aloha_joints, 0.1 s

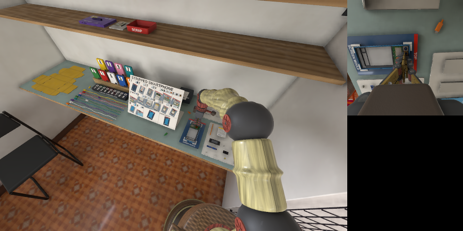R joints -33 25 33 72 1 49 -67, 579 355 836, 1 2 -100, 99 15 1, 0. Torso joints 130. Camera 33 228 1615, 53 32 -79, 52 -86 0
[-0.569, 0.440, 0.573, 1.256, 0.016, 0.855, -1.164, 0.00, 0.130]

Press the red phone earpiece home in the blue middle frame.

[-0.573, 0.468, 0.584, 1.249, 0.005, 0.834, -1.151, 0.00, 0.129]
